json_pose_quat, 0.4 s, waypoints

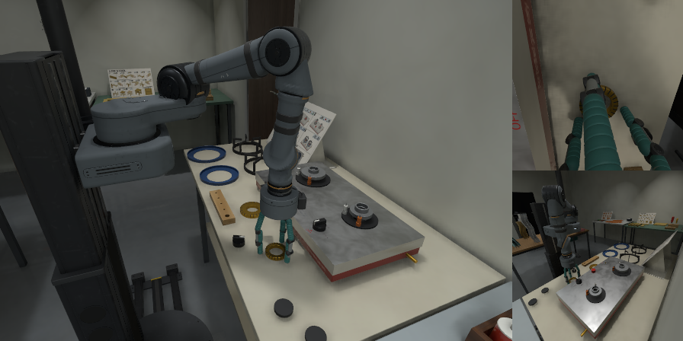R 400 -166 16, 0 0 -100, -72 -70 0, 79. Base. Camera 109 -728 588, 33 83 -45, 93 -37 1
{"arm": {"position": [0.400, -0.166, 0.016], "rotation": [0.001, -0.921, 0.390, 0.000], "gripper": 0.079}, "base": [0.000, 0.000, 0.000]}

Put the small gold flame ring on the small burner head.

{"arm": {"position": [0.400, -0.165, 0.016], "gripper": 0.039}}
